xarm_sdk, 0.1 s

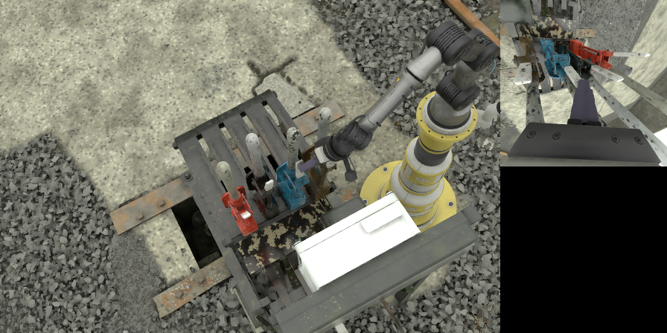R 322 -354 988, 15 -54 -83, 66 -57 49, 0. Camera 868 -157 2374, -34 -23 -91, -30 95 -12
arm.set_servo_cartesian([322.4, -353.7, 988.0, 149.6, 15.6, 40.0])
arm.set_gripper_position(0)

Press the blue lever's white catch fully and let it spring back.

arm.set_servo_cartesian([323.0, -354.9, 987.9, 149.0, 16.5, 39.3])
arm.set_gripper_position(5)
